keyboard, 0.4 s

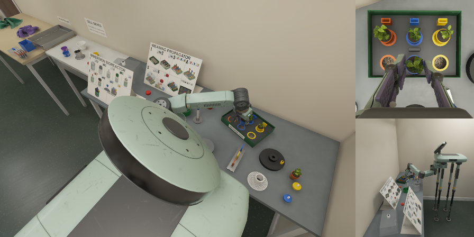R 329 828 646, 31 93 22, 59 -1 -81, 36. Base. Camera 1736, -4 78 63, 100 5 0

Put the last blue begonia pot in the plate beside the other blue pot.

> a1 f2 x3
